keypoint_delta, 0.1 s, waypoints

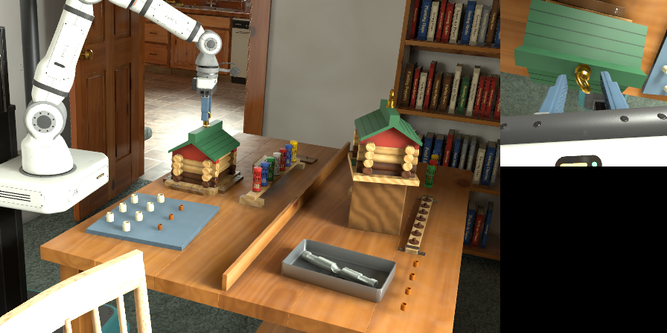R -111 436 1791, 0 100 0, -8 0 -100, 43. Base. Camera 654, 2 32 95, 100 -6 0

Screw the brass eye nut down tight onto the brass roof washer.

R500499500501501500501501500 B501500500
